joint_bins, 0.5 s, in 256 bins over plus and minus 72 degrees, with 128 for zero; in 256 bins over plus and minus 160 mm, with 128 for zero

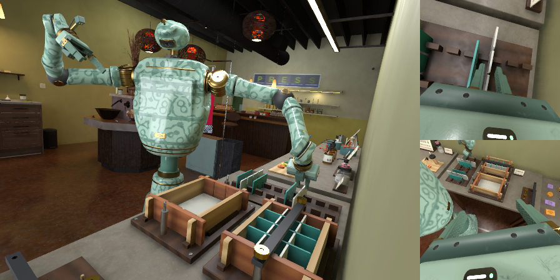R joints 73 58 -37 114 -90 96 -68, 395 -170 1329, 8 78 -62, 98 4 19, 110. L joints 33 83 -67 77 105 -101 5, 190 664 934, -53 25 -81, 42 91 0, 24. Torso joints 444. Base. Camera 1113 422 1245, -97 -18 -18, -20 98 10

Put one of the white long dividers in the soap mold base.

128 128 128 128 128 128 128 255 125 119 127 117 123 135 124 55 128 128 128 128
